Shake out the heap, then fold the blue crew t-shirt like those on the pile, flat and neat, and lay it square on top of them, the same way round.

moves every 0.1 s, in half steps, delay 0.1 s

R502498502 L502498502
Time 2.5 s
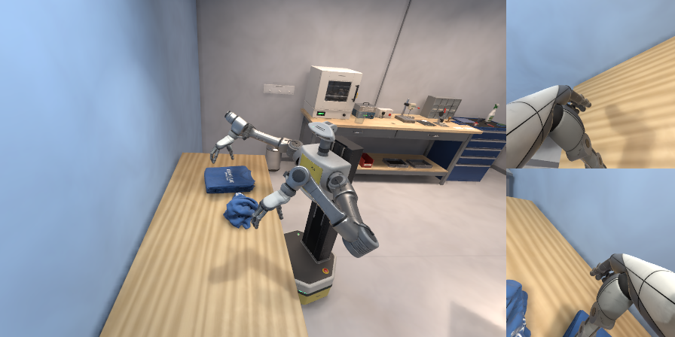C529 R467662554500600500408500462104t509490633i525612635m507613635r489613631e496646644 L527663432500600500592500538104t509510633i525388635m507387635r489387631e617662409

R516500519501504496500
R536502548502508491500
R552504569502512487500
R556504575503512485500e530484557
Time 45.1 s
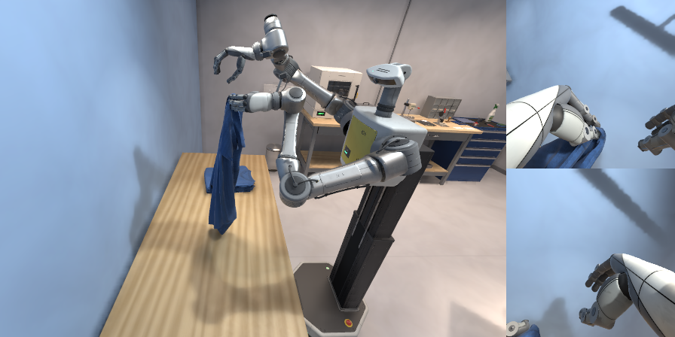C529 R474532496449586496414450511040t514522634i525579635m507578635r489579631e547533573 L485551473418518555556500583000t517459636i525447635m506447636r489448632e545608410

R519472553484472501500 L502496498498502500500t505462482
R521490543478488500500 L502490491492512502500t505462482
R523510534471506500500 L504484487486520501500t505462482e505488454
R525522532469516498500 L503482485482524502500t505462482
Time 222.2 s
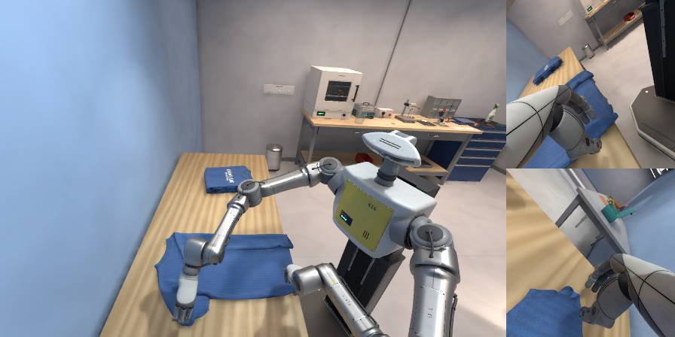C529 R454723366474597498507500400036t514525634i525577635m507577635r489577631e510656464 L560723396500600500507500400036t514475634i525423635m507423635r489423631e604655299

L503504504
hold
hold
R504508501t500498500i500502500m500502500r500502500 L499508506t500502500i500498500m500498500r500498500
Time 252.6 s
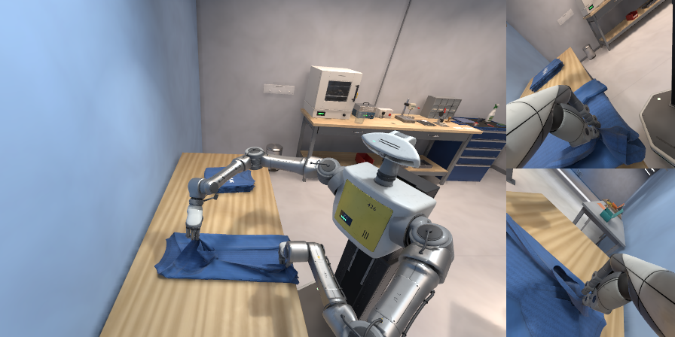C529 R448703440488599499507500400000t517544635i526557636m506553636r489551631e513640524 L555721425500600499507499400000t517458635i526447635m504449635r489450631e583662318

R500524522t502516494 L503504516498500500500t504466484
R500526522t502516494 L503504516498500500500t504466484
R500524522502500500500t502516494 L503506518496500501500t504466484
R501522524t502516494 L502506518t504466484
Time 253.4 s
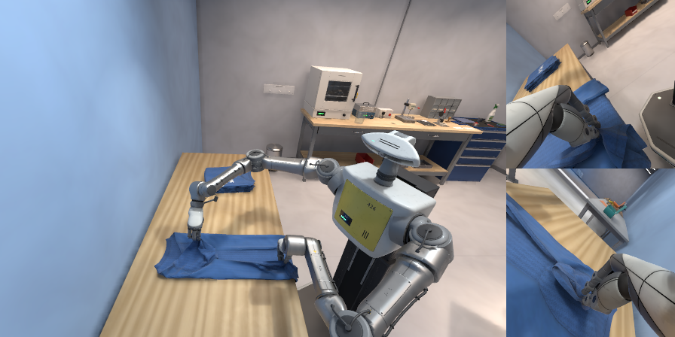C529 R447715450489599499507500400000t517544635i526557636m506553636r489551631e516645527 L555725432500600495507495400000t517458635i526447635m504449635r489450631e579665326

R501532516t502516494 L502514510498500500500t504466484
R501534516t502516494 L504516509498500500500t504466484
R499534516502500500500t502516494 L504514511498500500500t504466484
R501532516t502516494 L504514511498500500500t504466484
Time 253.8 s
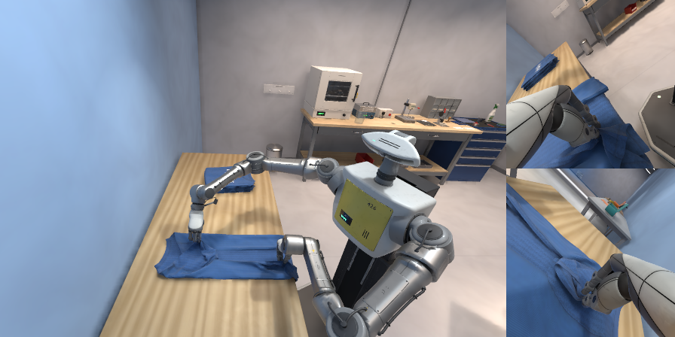C529 R446723454491600499507500400000t517544635i526557636m506553636r489551631e516649526 L555728434500600493507493400000t517458635i526447635m504449635r489450631e578667329

R501530514t502516494 L502512512498500500500t504466484
R502520510t502516494 L501508506498500500500t504466484
Rt502516494 Lt504466484
R502498500t502516494 Lt504466484
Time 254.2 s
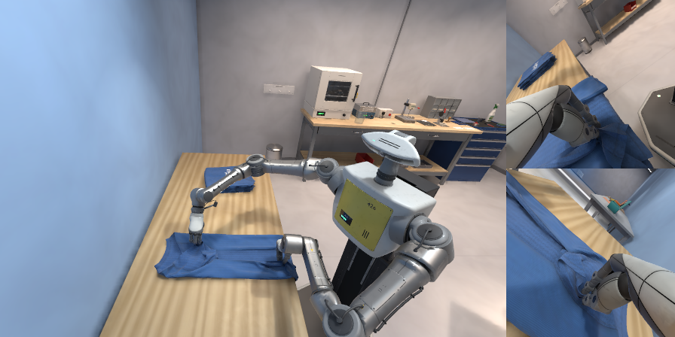C529 R446728456491600500507500400000t517544635i526557636m506553636r489551631e517651526 L555730436501600492507491401000t517458635i526447635m504449635r489450631e577669331

R502496500500500500500t502516494 L504498499t504466484
Rt502516494 Lt504466484
Rt502516494 Lt504466484
R504498499t502516494 Lt504466484
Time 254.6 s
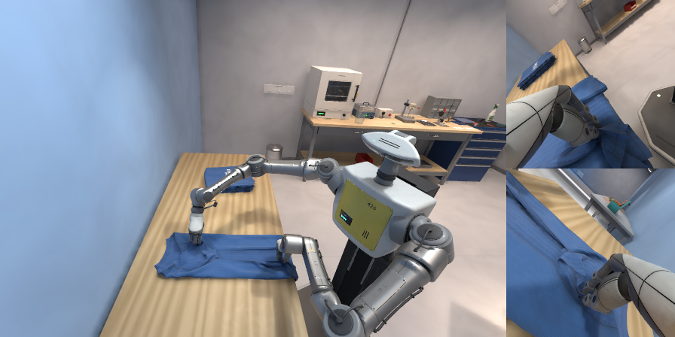C529 R446728457491600499507500400000t517544635i526557636m506553636r489551631e517652526 L555730436500600492506492401000t517458635i526447635m504449635r489450631e577669331

R504498497t502516494 Lt504466484
R505498497t502516494 L504498497t504466484
Rt502516494 Lt504466484
Rt502516494 Lt504466484
Rt502516494 Lt504466484
Rt502516494 Lt504466484
R502498500t502516494 Lt504466484
R499500506t502516494 L504500499t504466484
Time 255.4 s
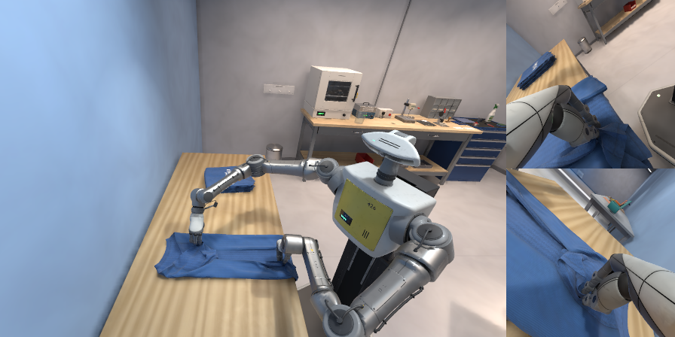C529 R446729456491600499507500400000t517544635i526557636m506553636r489551631e517652526 L555730436500600492506492401000t517458635i526447635m504449635r489450631e577669331

R498500511t502516494 Lt504466484
R496502513t502516494 L502502502t504466484
R496502513t502516494 Lt504466484
R498502513t502516494 L502500502t504466484
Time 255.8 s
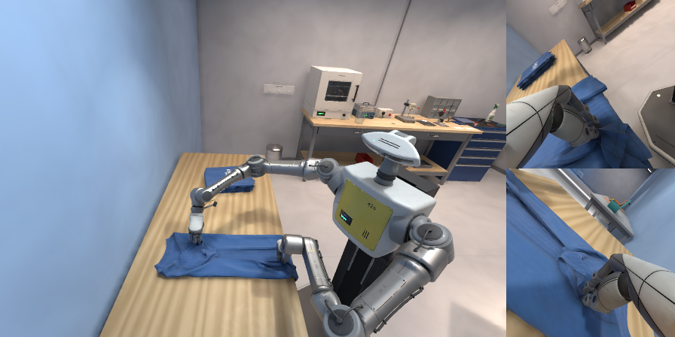C529 R445730459491600499507500400000t517544635i526557636m506553636r489551631e517652526 L555731436500600492506492401000t517458635i526447635m504449635r489450631e578669332

R498502513t502516494 L502500502t504466484
R497502515t502516494 Lt504466484
R498502513t502516494 L504502499t504466484
Rt502516494 Lt504466484
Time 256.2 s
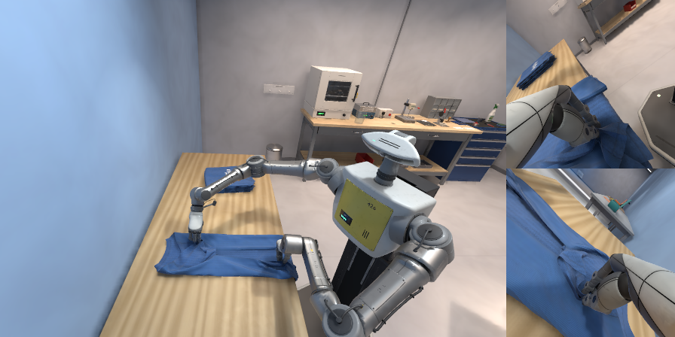C529 R444730462491600499507500400000t517544635i526557636m506553636r489551631e517653526 L555731437500600492506492401000t517458635i526447635m504449635r489450631e578669332

R502498502t502516494 Lt504466484
Rt502516494 Lt504466484
Rt502516494 L502498500t504466484
Rt502516494 Lt504466484
Rt502516494 Lt504466484
R504494497t502516494 Lt504466484
R504482489t502516494 Lt504466484
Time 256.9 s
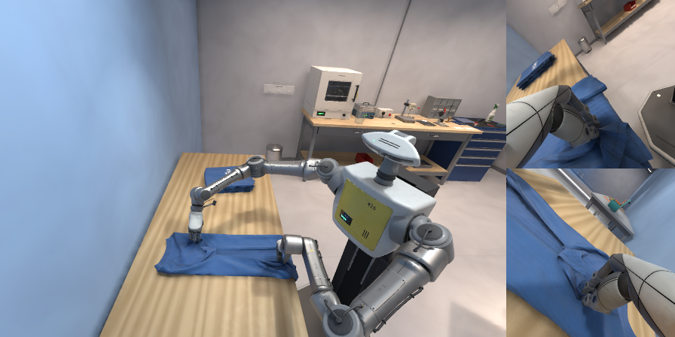C529 R444730462491600499507500400000t517544635i526557636m506553636r489551631e517653526 L555731437500600492506492401000t517458635i526447635m504449635r489450631e578669332

R506466480t502516494 Lt504466484
R507458474500500502500t502516494 Lt504466484
R507458474t502516494e493476497 Lt504466484
R507458474498500502500t502516494 Lt504466484
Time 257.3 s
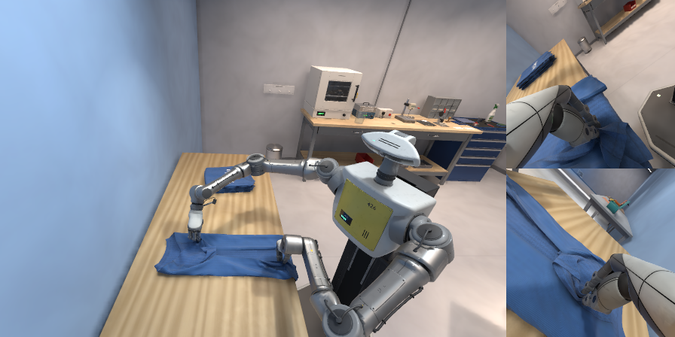C529 R445723457490600500507500400000t517544635i526557636m506553636r489551631e516649527 L555731437500600492506492401000t517458635i526447635m504449635r489450631e578670332

R507458472t502516494 Lt504466484
R506458470t502516494 Lt504466484
R508458468t502516494 Lt504466484
R508458466500500502500t502516494 Lt504466484
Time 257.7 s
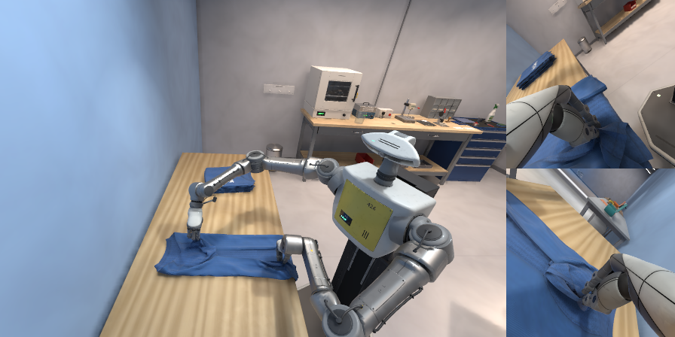C529 R445715451490599499507500400000t517544635i526557636m506553636r489551631e515645526 L555731437500600492506492401000t517458635i526447635m504449635r489450631e577670332

R506458466t502516494 Lt504466484
R507458464t502516494 Lt504466484
R508458466t502516494 Lt504466484
R508458466498500502500t502516494 Lt504466484
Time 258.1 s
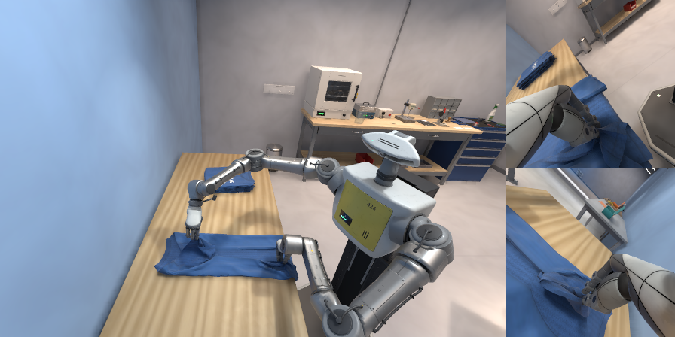C529 R446707444489599499507500400000t517544635i526557636m506553636r489551631e514642524 L555731437500600492506492401000t517458635i526447635m504449635r489450631e577670332

R506458466t502516494 Lt504466484
R506458466t502516494 Lt504466484
R507460464t502516494e487480476 Lt504466484
R508466460500500502500t502516494e487482474 Lt504466484
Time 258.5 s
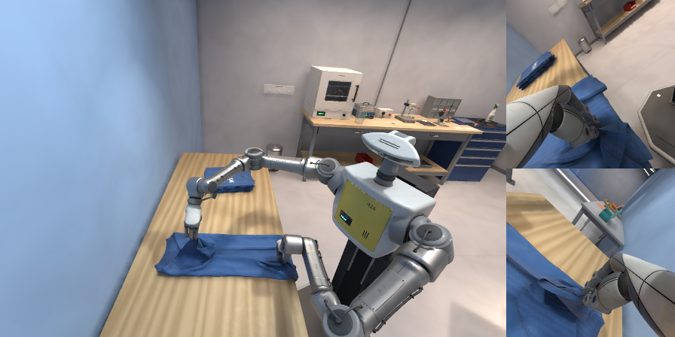C529 R447700438488599499507500400000t517544635i526557636m506553636r489551631e513640522 L555731437500600492506492401000t517458635i526447635m504449635r489450631e577670332

R508470456t502516494 Lt504466484
R507474452501500504500t502516494 Lt504466484
R509474451t502516494 Lt504466484
R509474451t502516494 Lt504466484
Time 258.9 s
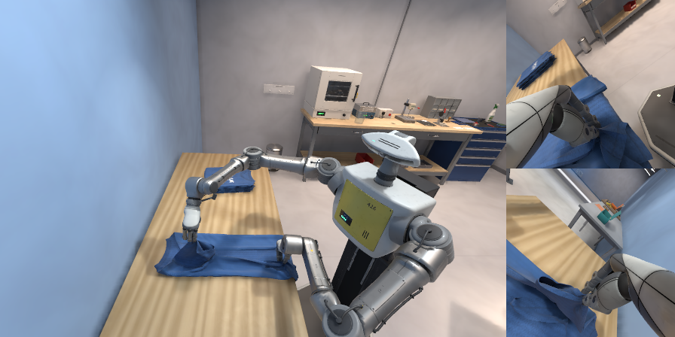C529 R448694428486599499507500400000t517544635i526557636m506553636r489551631e510636517 L555731437500600492506492401000t517458635i526447635m504449635r489450631e577670332

R509474451498500502500t502516494 Lt504466484
R509476451499500504500t502516494 Lt504466484
R509476451t502516494 Lt504466484
R507482454t502516494 Lt504466484
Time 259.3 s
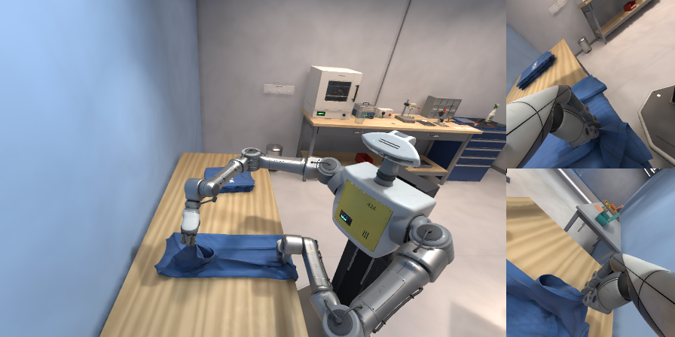C529 R449689418485599499507500400000t517544635i526557636m506553636r489551631e508635511 L555731437500600492506492401000t517458635i526447635m504449635r489450631e577670332

R506490458498500502500t502516494 Lt504466484
R506496460499500504500t502516494 Lt504466484
R506498460t502516494 Lt504466484
R506496460t502516494 Lt504466484
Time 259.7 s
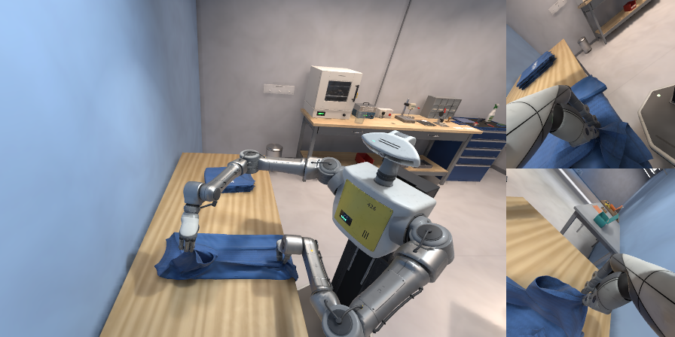C529 R449688409483599499507500400000t517544635i526557636m506553636r489551631e506636505 L555731437500600492506492401000t517458635i526447635m504449635r489450631e577670332

R507496462500500502500t502516494 Lt504466484
R505496475t502516494 Lt504466484
Rt502516494 Lt504466484
Rt502516494 Lt504466484
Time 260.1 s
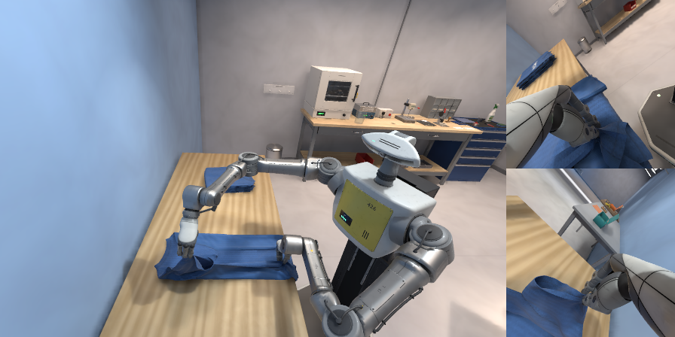C529 R450688404483598499507500400000t517544635i526557636m506553636r489551631e506636501 L555731436500600492506492401000t517458635i526447635m504449635r489450631e577670332

Rt502516494 Lt504466484
Rt502516494 Lt504466484
Rt502516494 Lt504466484
Rt502516494 Lt504466484
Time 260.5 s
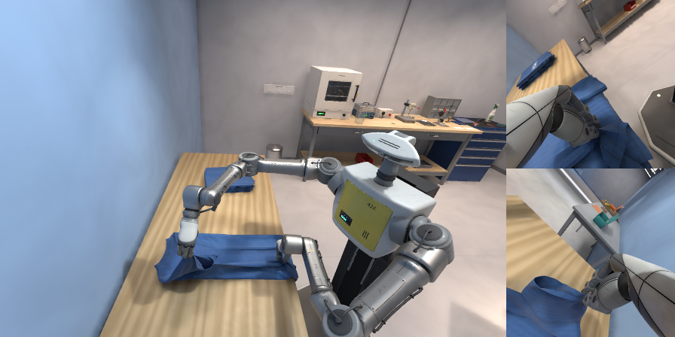C529 R450688404483598499507500400000t517544635i526557636m506553636r489551631e506636501 L555731437500600492506492401000t517458635i526447635m504449635r489450631e577670332

Rt502516494 Lt504466484
Rt502516494 Lt504466484
Rt502516494 Lt504466484
Rt502516494 Lt504466484
R505500493t502516494 Lt504466484
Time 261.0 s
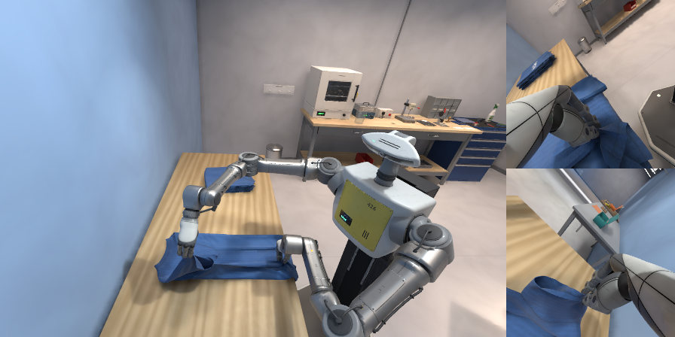C529 R450688404483598499507500400000t517544635i526557636m506553636r489551631e506636501 L555731437500600492506492401000t517458635i526447635m504449635r489450631e577670332

R504504481500500502500t502516494e495500476 Lt504466484
R506510468501500504500t502516494e497500472 Lt504466484
R508510466499500504500t502516494e493508467 Lt504466484
R506510466499500504500t502516494 Lt504466484
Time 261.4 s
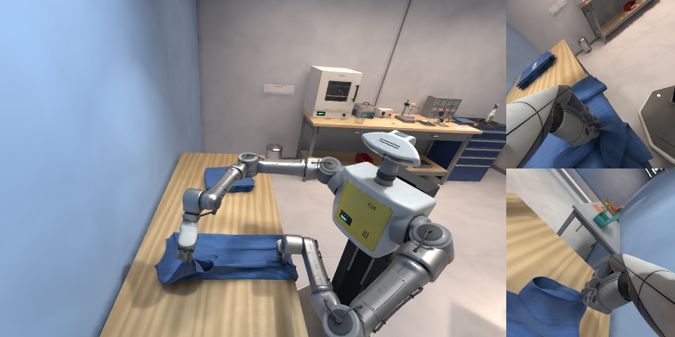C529 R450690399481598499507500400000t517544635i526557636m506553636r489551631e505636497 L555731436500600492506492401000t517458635i526447635m504449635r489450631e577670332

R506510468t502516494 Lt504466484
R506512468501500504500t502516494 Lt504466484
R506516470t502516494 Lt504466484
R506518470t502516494 Lt504466484
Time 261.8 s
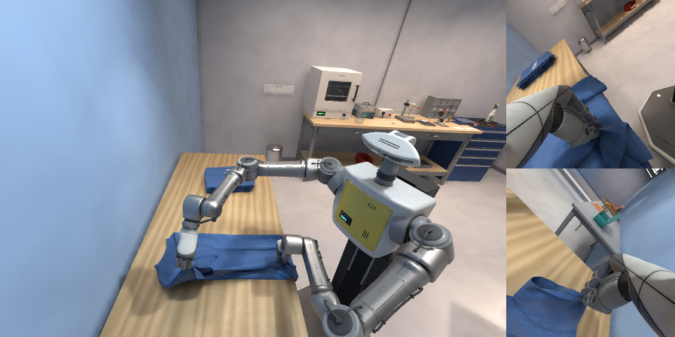C529 R451693393479598499507500400000t517544635i526557636m506553636r489551631e505638491 L555731437500600492506492401000t517458635i526447635m504449635r489450631e577670332

R505520473498500502500t502516494 Lt504466484
R505518473t502516494 Lt504466484
R505518473499500504500t502516494 Lt504466484
R506514476t502516494 Lt504466484
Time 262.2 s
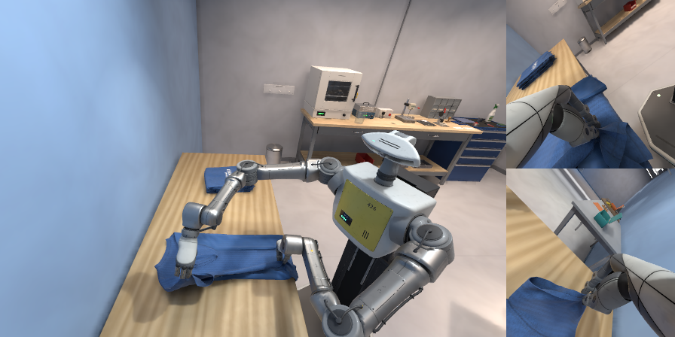C529 R451698387478598498507500400000t517544635i526557636m506553636r489551631e505641486 L555731437500600492506492401000t517458635i526447635m504449635r489450631e577670332

Rt502516494 Lt504466484
Rt502516494 Lt504466484
Rt502516494 Lt504466484
Rt502516494 Lt504466484
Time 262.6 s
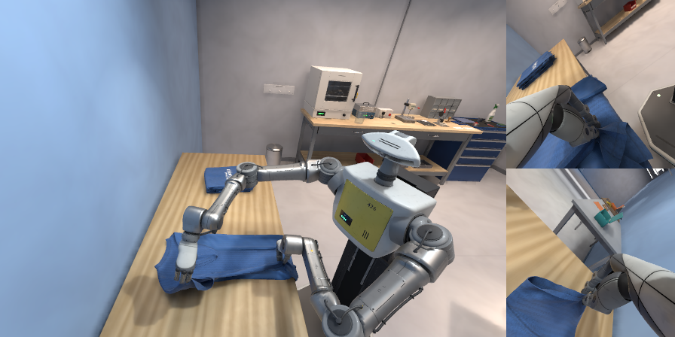C529 R451699385477597498507500400000t517544635i526557636m506553636r489551631e505642485 L555731437500600492506492401000t517458635i526447635m504449635r489450631e577670332

Rt502516494 Lt504466484
Rt502516494 Lt504466484
Rt502516494 Lt504466484
Rt502516494 Lt504466484
R502496502t502516494 Lt504466484
R500488520502500498500t502516494 Lt504466484
R498478543501500496500t502516494 Lt504466484
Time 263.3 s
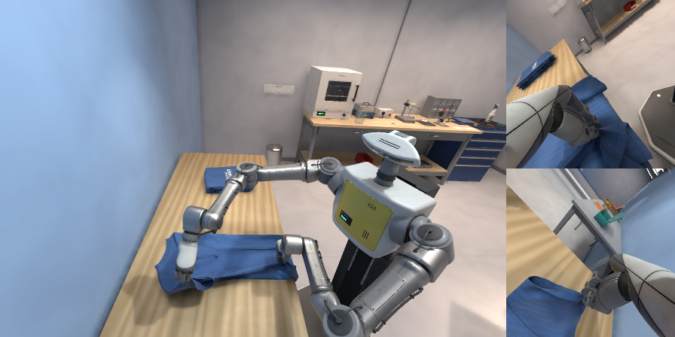C529 R451699386477597498507500400000t517544635i526557636m506553636r489551631e505642486 L555731437500600492506492401000t517458635i526447635m504449635r489450631e577670332

R497472558499500496500t502518493i497487495 Lt504466484
R496472562499500496500t502518493 Lt504466484
R497478558501500496500t502521492i496485495m499492496e503486536 Lt504466484
R496484554501500496500t503524490i495484493m499491495e502486530 Lt504466484
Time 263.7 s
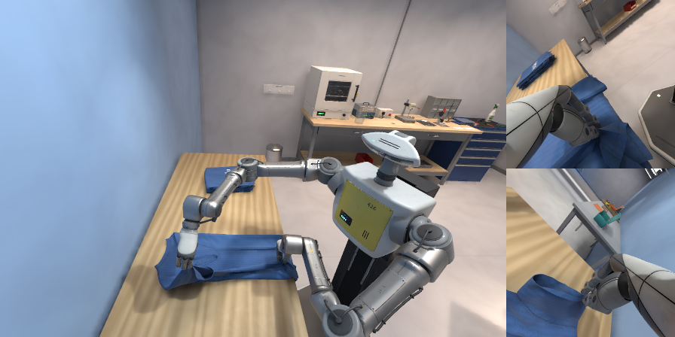C529 R450693399480598498507500400000t517544635i526557636m506553636r489551631e505639497 L555731437500600492506492401000t517458635i526447635m504449635r489450631e577670332

R498490549501500496500t503523490e503490528 Lt504466484
R498492551501500496500t502520492i497486495m500492496 Lt504466484
R498490551501500496500t502517494i498488496m501493497 Lt504466484
R498492553t502516494 Lt504466484
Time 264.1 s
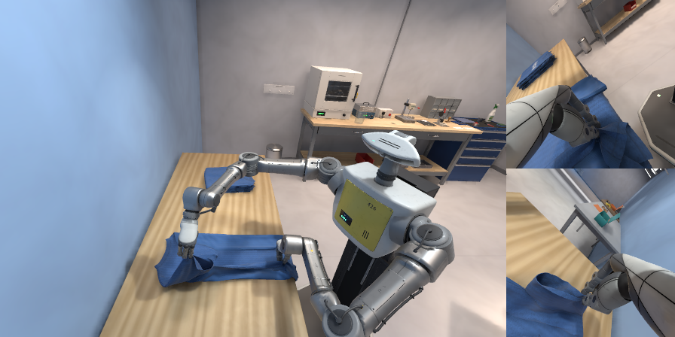C529 R448692410483599499507500400000t517544635i527556636m506553636r489551631e506637505 L555731437500600492506492401000t517458635i526447635m504449635r489450631e577669332

R500500551501500496500t502517494 Lt504466484
R498510553t502517494i496489496 Lt504466484
R496514554499500496500t502517494 Lt504466484
R497514556499500496500t502517494 Lt504466484
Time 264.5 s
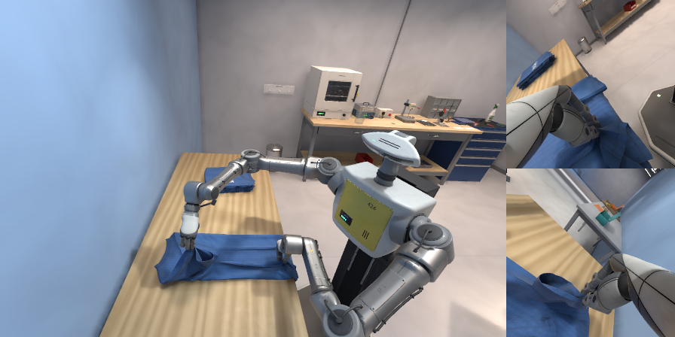C529 R448694421485599499507500400000t517544635i526556636m507553637r489551631e509637512 L555731437500600492506492401000t517458635i526447635m504449635r489450631e578669332

R499514555501500496500t502517494m499493496 Lt504466484
R498516553t502517494 Lt504466484
R498520549502500498500t502517494e508504519 Lt504466484
R499530545t502517494e510508518 Lt504466484
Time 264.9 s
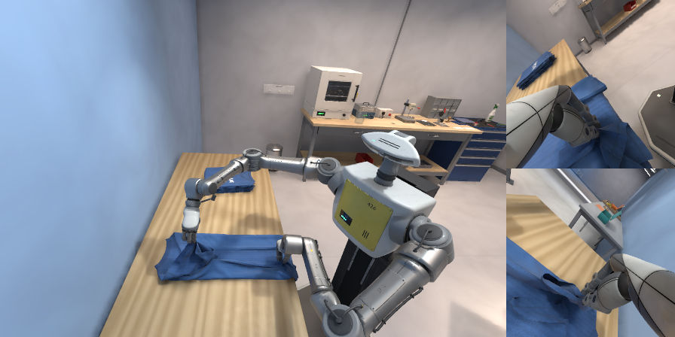C529 R447697431487599499507500400000t517544635i526556636m507553637r489551631e510638517 L555731437500600492506492401000t517458635i526447635m504449635r489450631e578669332

R500534543t502517494e504514511 Lt504466484
R498534543502502498500t502517494 Lt504466484
R498536543t502517494 Lt504466484
R498536543500500498500t502517494 Lt504466484
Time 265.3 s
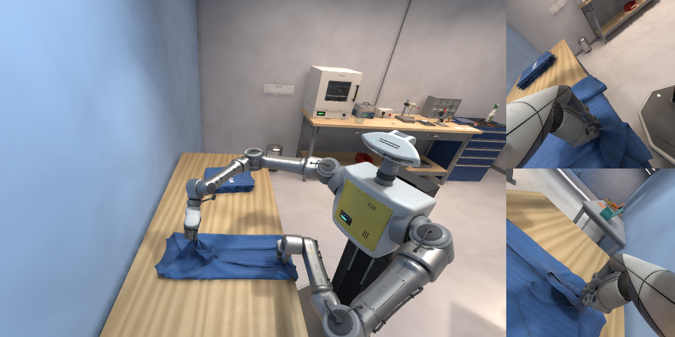C529 R446705442489599500506500400000t517544635i526556636m507553637r489551631e513641522 L555731437500600492506492401000t517458635i526447635m504449635r489450631e578670332

R501540538t502517494 Lt504466484
R501546535502500498500t502517494 Lt504466484
R500550531502500498500t502517494 Lt504466484
R500550529t502517494 Lt504466484
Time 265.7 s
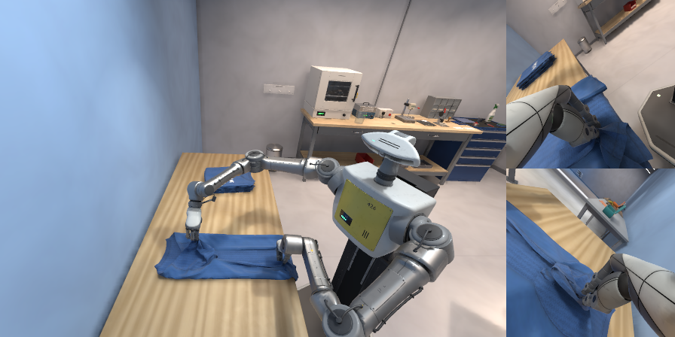C529 R445715450491600500507500400000t517544635i526556636m507553637r489551631e515646524 L555731437500600492506492401000t517458635i526447635m504449635r489450631e578670332

R502532518t502517494 Lt504466484
R504510507t502517494 Lt504466484
R504496501500500500500t502517494 Lt504466484
R504496499t502517494 Lt504466484
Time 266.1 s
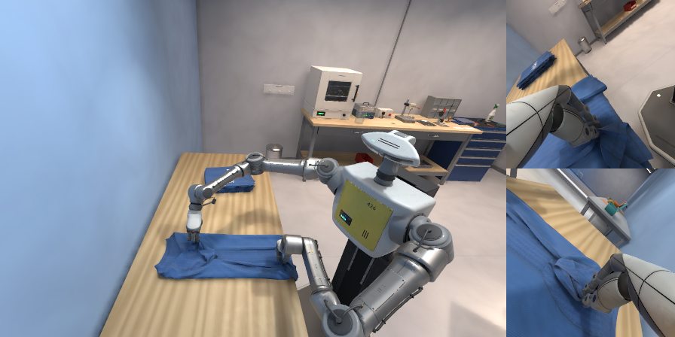C529 R445720452491600499507500400000t517544635i526556636m507553637r489551631e515648525 L555731437500600492506492401000t517458635i526447635m504449635r489450631e578670332

Rt502517494 Lt504466484
Rt502517494 Lt504466484
Rt502517494 Lt504466484
Rt502517494 Lt504466484
Rt502517494 Lt504466484
Rt502517494 Lt504466484
Rt502517494 Lt504466484
Rt502517494 Lt504466484
Rt502517494 Lt504466484
Rt502517494 Lt504466484
Rt502517494 Lt504466484
Rt502517494 Lt504466484
Rt502517494 Lt504466484
Rt502517494 Lt504466484
Rt502517494 Lt504466484
Rt502517494 Lt504466484
Rt502517494 Lt504466484
Rt502517494 Lt504466484
Rt502517494 Lt504466484
Rt502517494 Lt504466484
Rt502517494 Lt504466484
Rt502517494 Lt504466484
Rt502517494 Lt504466484
Rt502517494 Lt504466484
Rt502517494 Lt504466484
Rt502517494 Lt504466484
Rt502517494 Lt504466484
Rt502517494 Lt504466484
Rt502517494 Lt504466484
Rt502517494 Lt504466484
Rt502517494 Lt504466484
Rt502517494 Lt504466484
Rt502517494 Lt504466484
Rt502517494 Lt504466484
Rt502517494 Lt504466484
R502504502t502517494 Lt504466484
R502518508t502517494 Lt504466484
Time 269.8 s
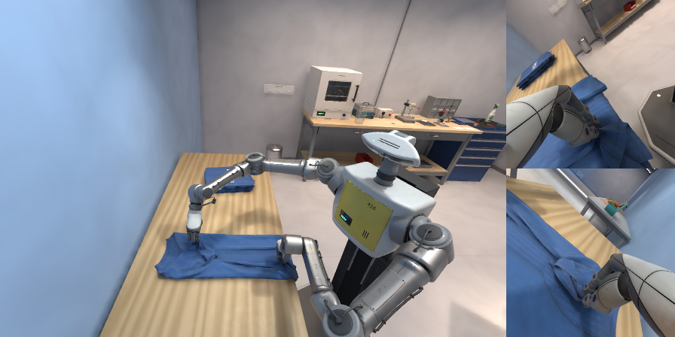C529 R445720452491600499507500400000t517544635i526556636m507553637r489551631e515648524 L555731437500600492506492401000t517458635i526447635m504449635r489450631e578669332

R502526510t502517494e498512490 Lt504466484
R502530512t502517494 Lt504466484
R502528510t502517494 Lt504466484
R504528509t502517494 Lt504466484
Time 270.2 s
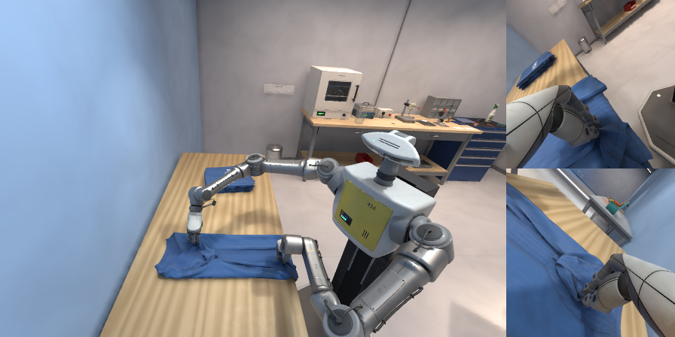C529 R445726454491600499507500400000t517544635i526556636m507553637r489551631e515651524 L555731437500600492506492401000t517458635i526447635m504449635r489450631e578670332

R503518505t502517494 Lt504466484
R503508504t502517494 Lt504466484
Rt502517494 Lt504466484
Rt502517494 Lt504466484
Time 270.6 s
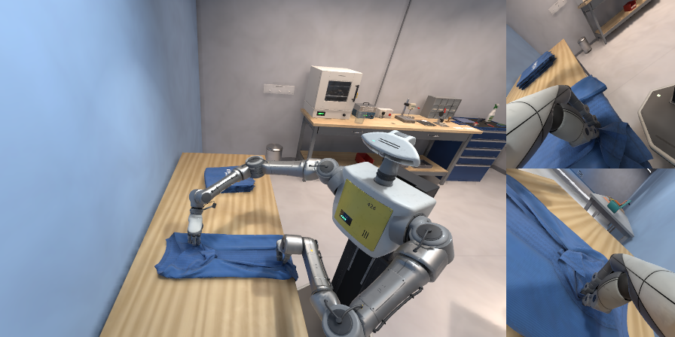C529 R445730455491600499507500400000t517544635i526556636m507553637r489551631e516652524 L555731437500600492506492401000t517458635i526447635m504449635r489450631e578670332

Rt502517494 Lt504466484
Rt502516494m499493496 Lt504466484m502509495r500499500
Rt501509496i498495498m500499498r500505501 L502496502t503476489i496511495m502504497r500496500
R502494502t499494499i499509501m500510499r500516501 L503496504t499498497i500491501m502488500r500485501
R503494504t497483499i499519499m500524501r500521501 L503496504t497515500i499481501m500478501r500476500
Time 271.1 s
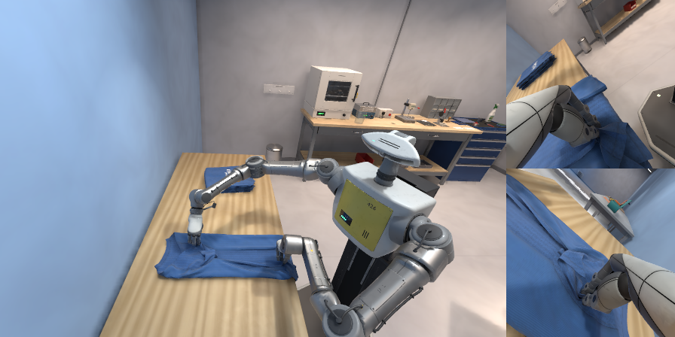C529 R445730456491600499507500400000t517543635i526556636m506554636r489555632e516652524 L555731437500600492506492401000t517457634i526446636m506448635r489447631e577669332

R503494505t497482499i500521499m500518499r500519499 L503496504t497519500i499479500m500481500
R503494505t498487500m500513499 L503496504t497517501i499484499m500485500r500489499
R503494504i500506499m500504499 L503496504t499507500i499493499m500493500r500496500
R503494504 L501496504m500497500r500498500
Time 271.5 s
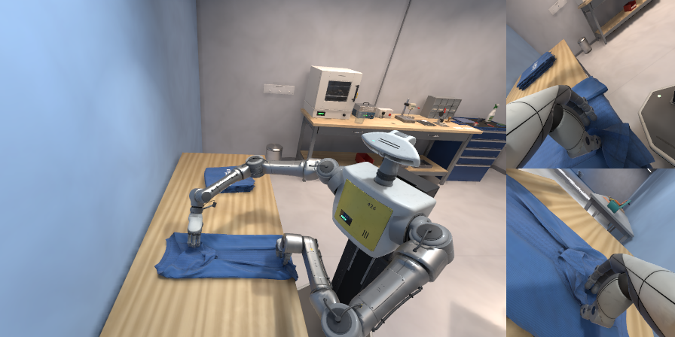C529 R445729457491600499507500400033t515526634i525575635m507575635r489576632e516652524 L555731438500600492506492401032t515474634i525425636m506426635r489425631e577669333

R503494504 L501494504
R503494504 L503494504
R503494504 L503494504t500499500
R505482503 L503486504
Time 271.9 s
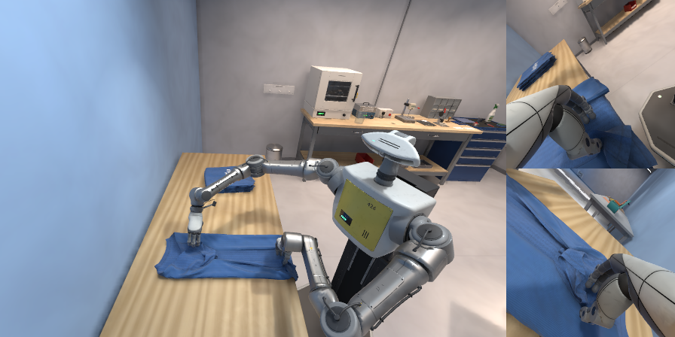C529 R445728458491600499507500400036t514524634i525577635m507577635r489577631e516652525 L555730439500600492506492401037t514476634i525423635m506423635r489423631e576669333

R504470501 L503474504
R502462500 L503466504
R502464502 L502466502
R502464502 L502466502
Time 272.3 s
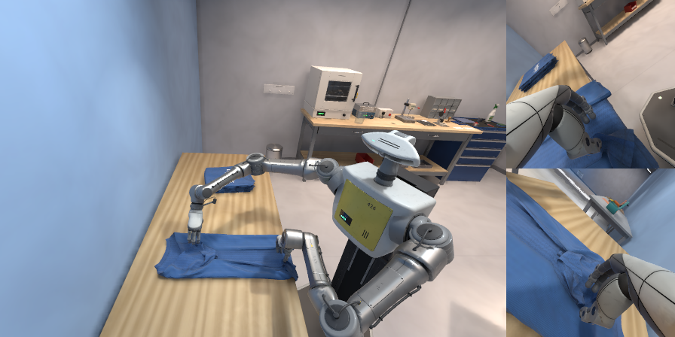C529 R445724458491600499507500400036t514524634i525577635m507577635r489577631e516649527 L555726440500600492506492401036t514475634i525423635m506423635r489423631e575667334

R504462497 L502466500
R504460469e491480487 L504470479502500500500
R506458438 L507478454504500499500
R508458417 L510480437506500499500
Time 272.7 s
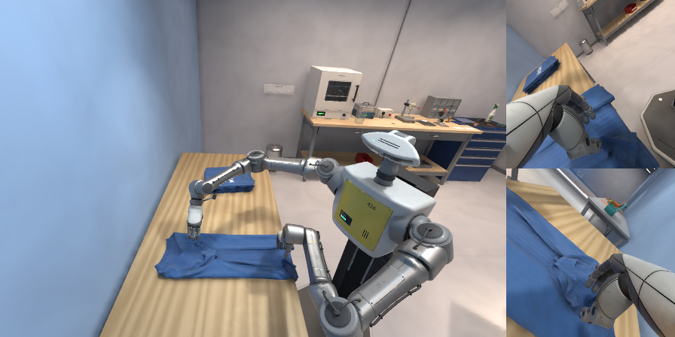C529 R445716455491600499507500400036t514524634i525577635m507577635r489577631e515644526 L555719437500600492506492401036t514475634i525423635m506423635r489423631e576662329

R507458413 L509480433506500501500
R508458415 L510482435506500501500
R508458419 L508482439504500499500
R508458419e479486447 L508480439504500499500e538466444
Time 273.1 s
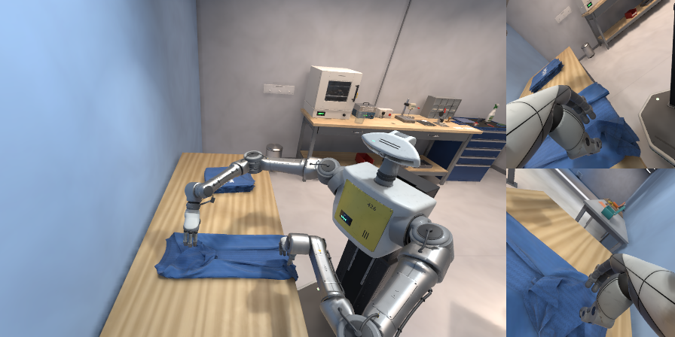C529 R446707437491600500507500400036t514524634i525577635m507577635r489577631e511643517 L556715424500600497506497400036t514475634i525423635m506423635r489423631e584658316

R507460423 L508482439506500501500e541466447
R506472446 L508488458
hold
R502496500
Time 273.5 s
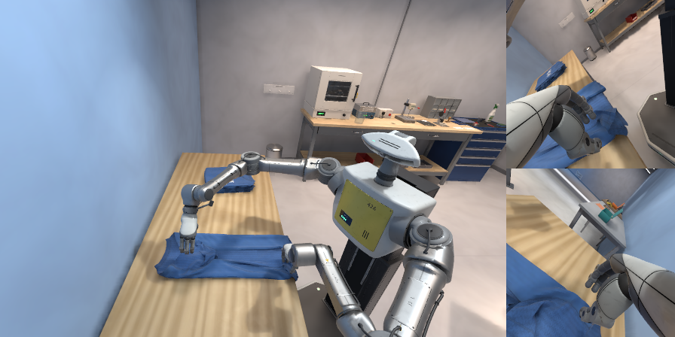C529 R447701424491600500507500400036t514524634i525577635m507577635r489577631e508640510 L557712414499600501507501400036t514475634i525423635m506423635r489423631e590653308

hold
hold
hold
hold
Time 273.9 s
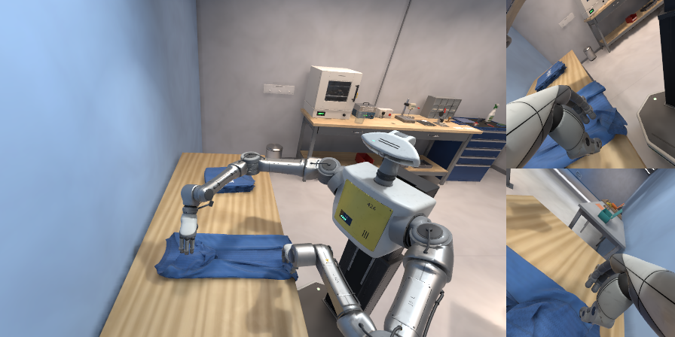C529 R446701424491600499507500400036t514524634i525577635m507577635r489577631e508640510 L557712414500600500507500400036t514475634i525423635m506423635r489423631e590653308

L504500497
hold
hold
hold
L500510492492512502500
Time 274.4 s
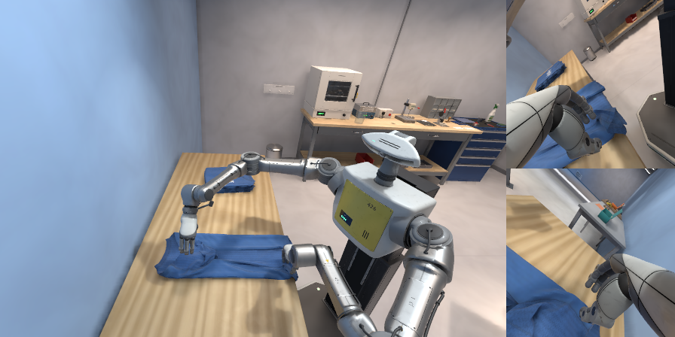C529 R446701424491600499507500400036t514524634i525577635m507577635r489577631e508640510 L557712414500600500507500400036t514475634i525423635m506423635r489423631e590653308

L497522486486522501500
L495528485484528501500
L493528485484528503500
L495528483482528503500
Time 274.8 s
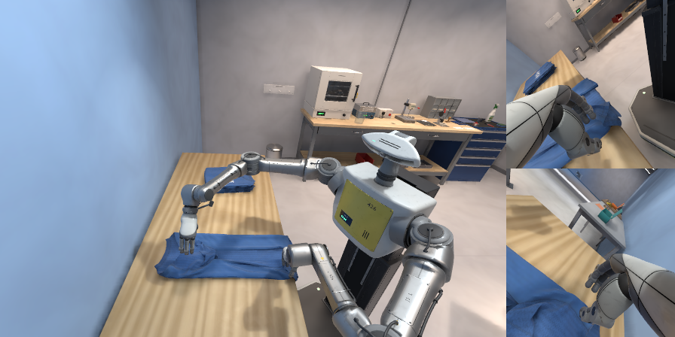C529 R446701424491600499507500400036t514524634i525577635m507577635r489577631e508640510 L556717411498600491491491401036t514475634i525423635m506423635r489423631e584649312

L497528482482528503500
L497528482482530502500
L495528485484528501500
L499528494490516502500
